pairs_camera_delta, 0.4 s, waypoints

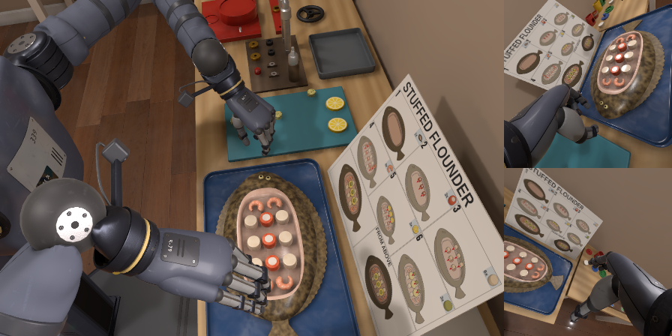R -48 147 550, 11 62 78, 99 -7 -9, 96, tips 15 -12 123, 21 106 124, 4 106 125, -13 107 122, -28 104 102. L 7 -49 975, 11 62 78, -77 -44 46, 23, tips 15 -21 124, 15 -73 126, 6 -43 74, -10 -40 66, -21 -39 59. Base. Camera 824, -11 -62 -78

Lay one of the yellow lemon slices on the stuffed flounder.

R: position x=+0 y=+0 z=+0 | L: position x=-4 y=-99 z=+110 rotation rx=+0.2 ry=+1.5 rz=+2.1 grip=+1 thumb thumb_x=+0 thumb_y=+0 thumb_z=+0 index index_x=+0 index_y=+0 index_z=+0 middle middle_x=+0 middle_y=+0 middle_z=+0 ring ring_x=+0 ring_y=+0 ring_z=+0 little little_x=-1 little_y=+0 little_z=-1 | base forward=+0 left=+0 turn_left=+0.0
